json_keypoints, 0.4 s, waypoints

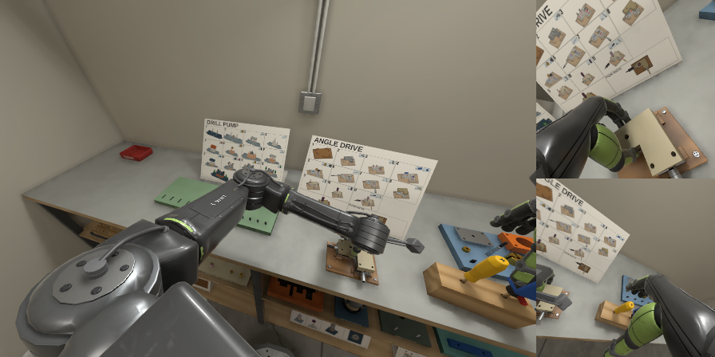R 456 -193 314, 0 0 -100, 100 0 0, 96, tips 15 -12 123, 21 106 124, 4 106 125, -13 107 122, -28 104 102. L 495 5 56, -2 -6 -100, -95 -32 4, 38, tips 14 -18 124, 24 -71 125, 6 -71 125, -10 -43 56, -22 -41 51. Base. Head 36 40. Camera 91 48 598, 62 45 -64, 58 -81 0
{"right": {"points": [456.6, -193.4, 434.1, 398.3, -193.3, 314.3, 514.3, -193.3, 314.0], "thumb": [15.0, -12.0, 123.1], "index": [21.1, 105.7, 124.2], "middle": [4.0, 106.3, 125.3], "ring": [-12.5, 106.7, 121.6], "little": [-28.1, 104.4, 102.2]}, "left": {"points": [497.5, 12.0, 175.5, 467.4, -4.4, 57.0, 521.8, 14.0, 54.6], "thumb": [14.2, -18.3, 124.3], "index": [23.7, -70.8, 124.8], "middle": [5.8, -70.8, 124.9], "ring": [-9.9, -43.0, 55.9], "little": [-21.7, -41.5, 51.0]}, "base": [0.0, 0.0, 0.000], "head": [0.620, 0.697]}

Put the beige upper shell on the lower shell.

{"right": {"points": [457.0, -193.2, 434.0, 398.8, -193.2, 314.1, 514.8, -193.3, 313.9], "thumb": [14.9, -12.0, 123.1]}, "left": {"points": [497.0, 12.8, 165.4, 473.6, -1.5, 46.6, 514.4, 12.6, 44.8], "thumb": [20.1, -59.7, 109.2], "index": [21.6, -51.4, 119.1], "middle": [5.2, -51.5, 117.8], "ring": [-10.1, -43.3, 55.7], "little": [-21.2, -41.0, 51.4]}, "base": [-0.1, 0.5, 0.000], "head": [0.622, 0.697]}
